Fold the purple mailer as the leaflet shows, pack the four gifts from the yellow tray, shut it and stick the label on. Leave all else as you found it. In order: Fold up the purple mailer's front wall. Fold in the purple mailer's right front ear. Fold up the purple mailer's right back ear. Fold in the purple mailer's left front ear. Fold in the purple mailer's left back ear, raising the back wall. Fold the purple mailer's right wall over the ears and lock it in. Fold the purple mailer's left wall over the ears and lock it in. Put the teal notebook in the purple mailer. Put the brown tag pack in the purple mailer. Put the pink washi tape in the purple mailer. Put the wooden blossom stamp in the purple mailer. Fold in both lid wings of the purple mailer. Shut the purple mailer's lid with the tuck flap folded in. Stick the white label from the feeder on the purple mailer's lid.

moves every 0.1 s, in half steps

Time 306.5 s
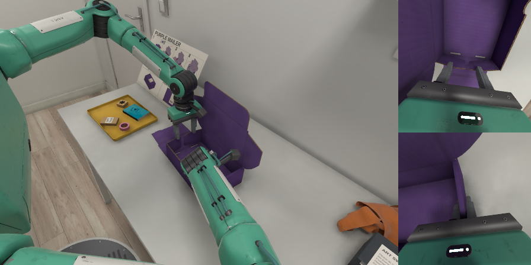C541 R527663366544585528555499416009e523587265 L492649417502600501414502448059e419561465

hold
R497540503502502501507
Re498514506
hold
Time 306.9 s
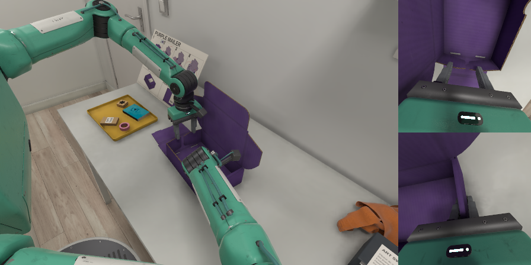C541 R526663366541587528555501416016e524587265 L492649417502600501414502448059e419561465

hold
R502534504
R500540506
R500544506
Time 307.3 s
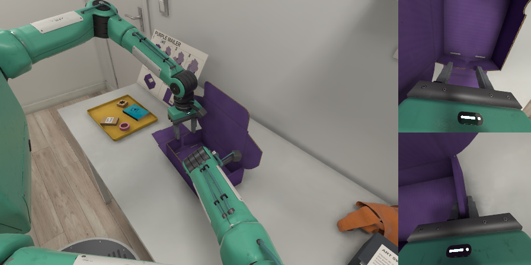C541 R526664366540587528555501416016e524587265 L492649417502600501414502448059e419561465

hold
R502542507502502491500
R502542507
hold
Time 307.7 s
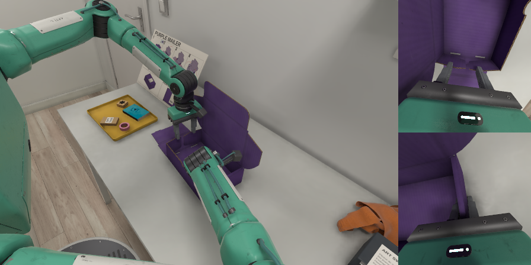C541 R525664366539588527555502417016e524587265 L492649417502600501414502448058e419561465

hold
R503526505503502490530 L501516493497500503500
R502510507 L503506490497498503500
R500492506 L502482491497492503500e507486495
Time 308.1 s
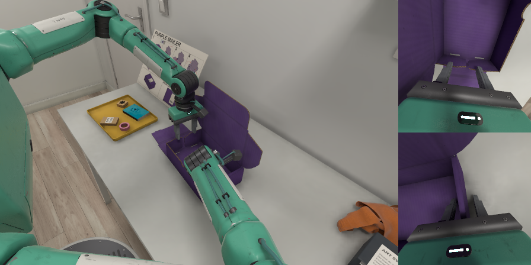C541 R526664367539588527555502417046e524587265 L492648416501600501415501447059e419561465

R494476500 L496458502497486503500e493472502
R479456490502502491500 L483456517499472502500
R467440483500500497500 L467472530500456500500
R470438485495500506500e505462497 L461488540500446500500
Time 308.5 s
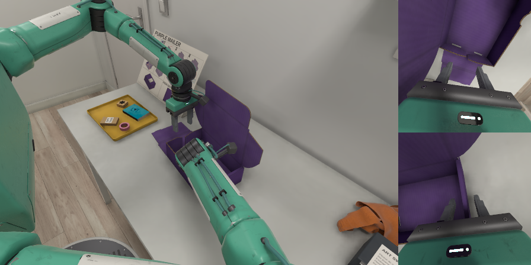C541 R521654365541587527555500416046e524583263 L488641421500600500432500427059e414556467

R478444492490500515500e506458505 L462498549500442500500
R485448503482500527500e506458521 L462502551500438500500
R487452512476500535500 L463504550500438500500
R481468529476500538500 L466512547502440501500
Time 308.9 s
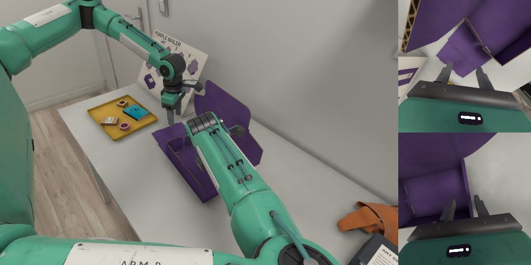C541 R518643366521597514554500416046e526574267 L480641432500600500473500404059e403556472

R475490542479500534500 L467522545502440501500e466504513
R473516548482500527500 L470532545503438500500
R473540548486500522500 L473536545503438500500
R481562531491500514500 L474540543504440501500
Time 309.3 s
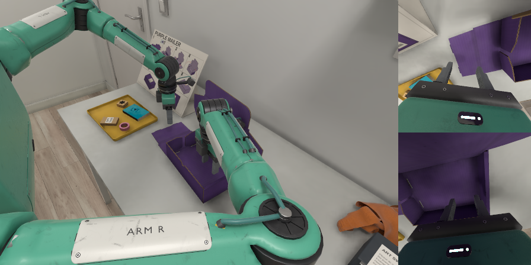C541 R512648377501600501554500416046e524577283 L474649442499600501520502402059e395558475

R491576514e490540528 L474542541504440501500
R496568502e491534516 L474538533503446500500
R498550499e494526508 L477530528503454500500
R500536497e495522506 L486516517502472501500
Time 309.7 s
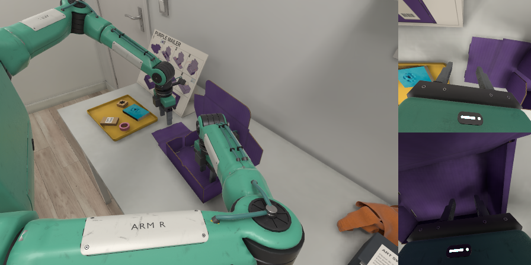C541 R512662378500600500554500416046e523584287 L469656450498600503555504416059e390561477

R500530497e496518505
R500530497 L500500497
R500526497
R498520496
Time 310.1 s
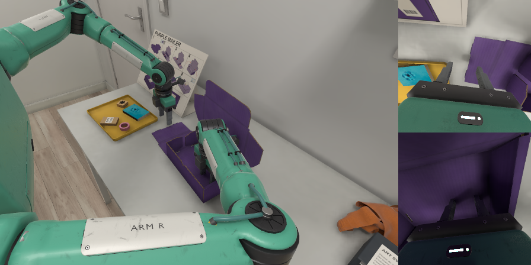C541 R512665378501600500554500416046e522587287 L468656450498600503556504417059e390562477

R498520496
R498520496500500503500
hold
hold
hold
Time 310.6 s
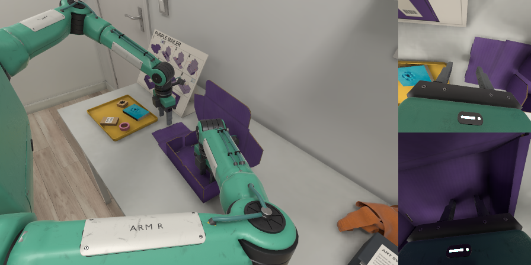C541 R512665378501600500554500416046e522587287 L468657450498600503556504417059e390562477

L500496497
hold
hold
L500498497
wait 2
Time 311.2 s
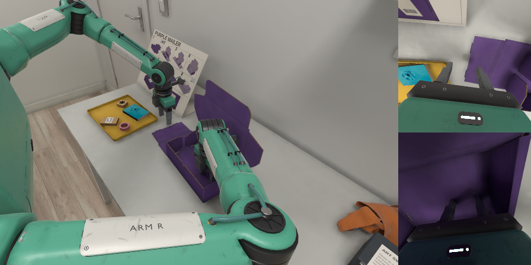C541 R512665378501600500554500416046e522587287 L468656450498600503556504417059e390562477

L501500498500500500460
L501500498500500500460
L501498498500500500460
L501498498500500500469
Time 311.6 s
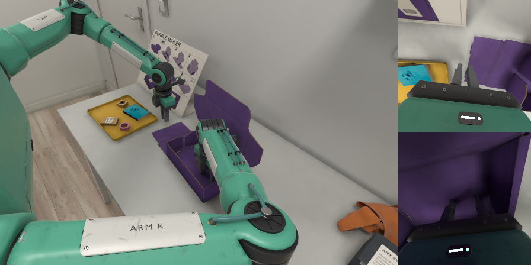C541 R512665378501600500554500416046e522587287 L468656450498600503556504417002e390562477

hold
hold
L500510503
L501528508
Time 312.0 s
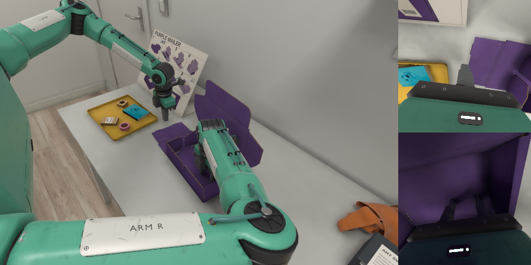C541 R512665378501600500554500416046e522587288 L468658451498600503556503417000e390563477

L501534508
L500530506e510510498
L500524503e508508499
L501518498e510508498
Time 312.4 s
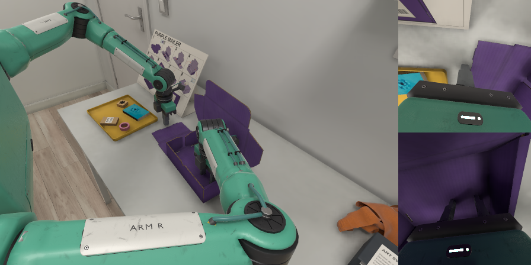C541 R512665378500600500554500416046e522587288 L468665452498600503556503417000e391565477

L501514498
hold
hold
R498522496499500502500 L504502495
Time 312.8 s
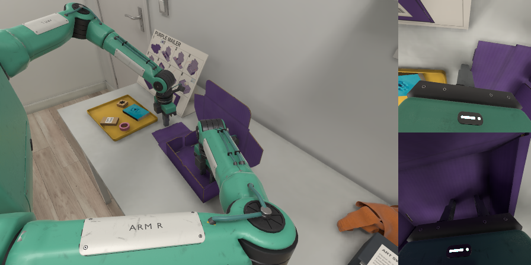C541 R512665378501600500554500416046e522587288 L468666452498600503556504417000e392566476

L506500492
L509500486
L509498486
L506488490
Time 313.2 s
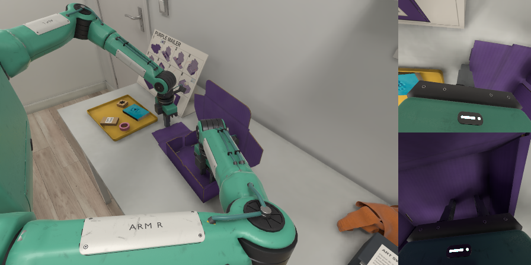C541 R512665378500600500554500416046e522587288 L470665450498600503556504417000e394566476

L505474491
R498524496500500500500 L507460488497500497500
L509452484495500496500
L514446478494502495500e494476500
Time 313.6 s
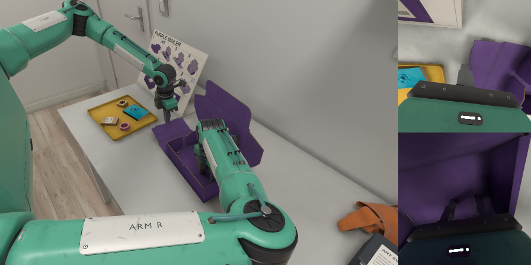C541 R512665378501600500555499416046e522587288 L471657449499600502556502417000e392563476

L519446471492502494500
L525452464491500495500
L524462462491500495500
L506474490486500491500
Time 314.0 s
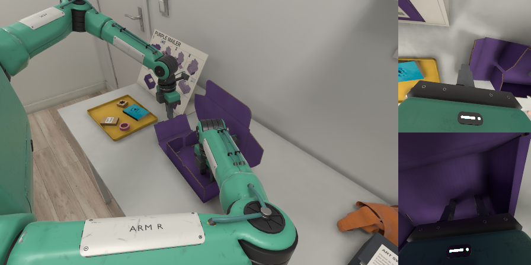C541 R512665378501600500554500416046e522587288 L475647442503600495555494417000e392560476

L483488523483500489500
L475512536483500489500
L477536533485500490500
L482550527486500491500e466526506
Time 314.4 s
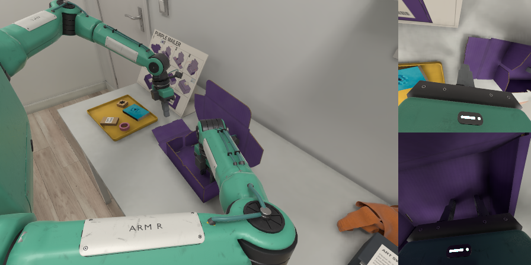C541 R512665378501600500554500416046e522587288 L470652450511598483554480418000e380564479

L488556521488500493500e483528501
L494558510494500495500e497524500
L496554502497500497500
L498530499
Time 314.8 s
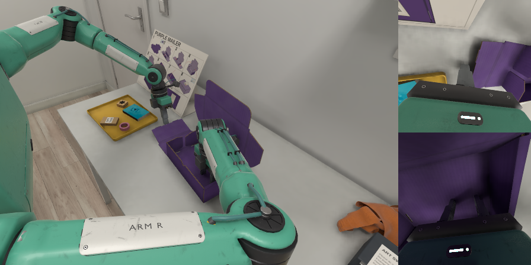C541 R512665378501600500554500416046e522587288 L468664452514597478553474420000e378569479

L501508498
hold
hold
L507498488
L512498479498500499500
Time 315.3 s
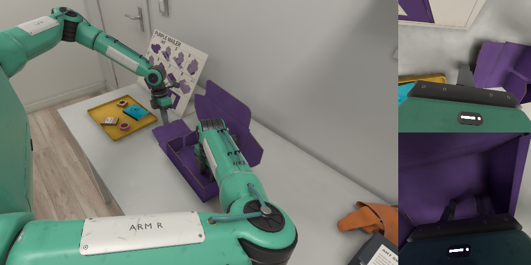C541 R512665378501600500554500416046e522587288 L469664451514597478554474420000e379570479

L511488481488500493500
L507474488478500486500
L506466492474500481500
L507462488470498480500
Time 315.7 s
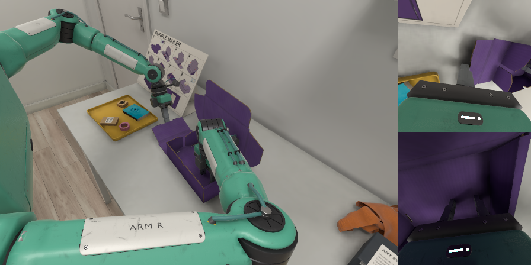C541 R512665378501600500554500416046e522587288 L471660448523591465550459424000e374572479

L514458480470498480500
L519456474471500481500
L525456464477500483500
L530460455482500487500e511504499
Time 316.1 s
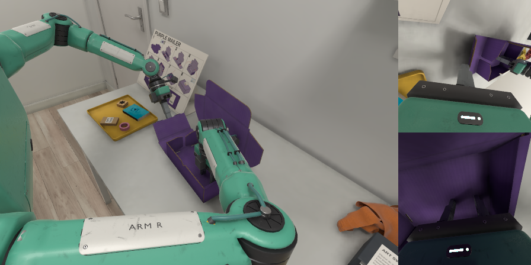C541 R512665378501600500554500416046e522587288 L474651443535578448543437435000e368575479

L534466447e527498499
L534474447e534492500
L521486466
L509494486
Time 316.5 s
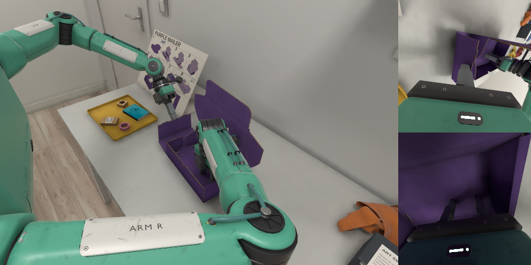C541 R512665378501600500554500416046e522587288 L481645434537575445542433438000e373573479

hold
hold
hold
L507508488498500499540
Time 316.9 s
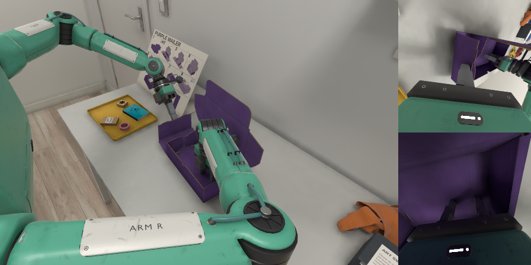C541 R512665378501600500554500416046e522587288 L481645434537575445541433438000e373573479

L514516480497500497540
L514514480495500496540
L513506482497500497540
L511504483497500497536
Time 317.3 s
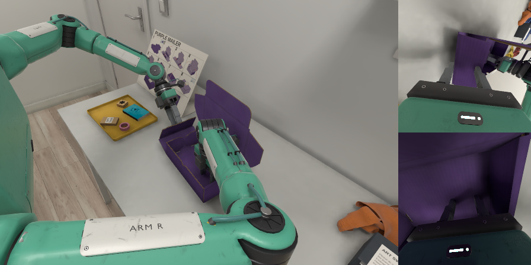C541 R512665378501600500554500416046e522587288 L483647430539572443540431440061e376576479

L511502481497500497500
L515504476
L520504470
L524504465502500501500
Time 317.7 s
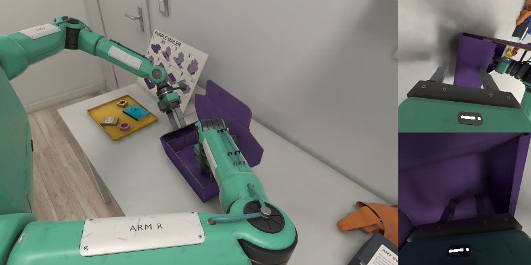C541 R512665378501600500554500416046e522587288 L487648425540571441539429441076e380577478

L525500464503500503500
L525496464508500506500e550478493
L523496470514500509500
L514496480510500506500
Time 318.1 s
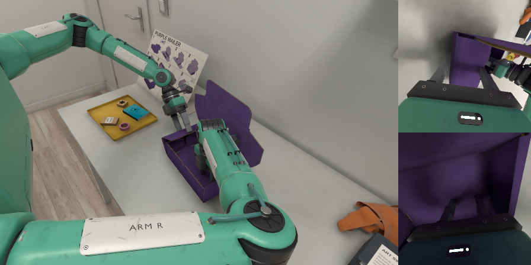C541 R512665378501600500554500416046e522587288 L492648418537575446542434437076e389573477

hold
hold
hold
L501502498
